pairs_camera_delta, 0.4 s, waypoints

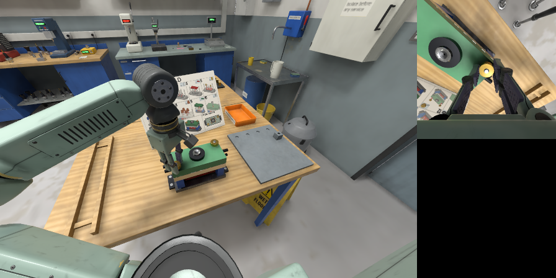R -104 76 439, 0 73 68, -47 60 -65, 27. Base. Camera 496, 0 -74 -68

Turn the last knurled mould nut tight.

position x=+1 y=+0 z=+0 rotation rx=+0.3 ry=+7.0 rz=+6.3 grip=-11 | base forward=+0 left=+0 turn_left=+0.0
